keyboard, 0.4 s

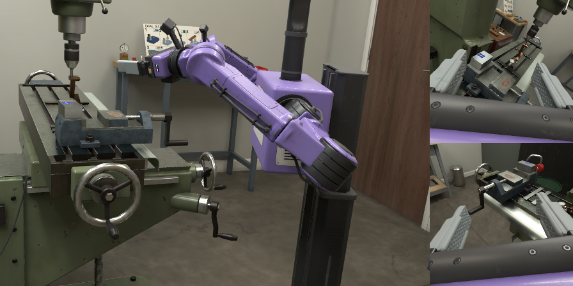R -77 219 1780, -37 18 -91, -91 -25 32, 94. L -169 162 1270, -78 10 62, 59 -22 78, 94. Base. Camera 1364, 2 27 96, 100 -8 0

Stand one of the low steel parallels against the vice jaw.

R> a1 r34 s28 k7 q4 j2
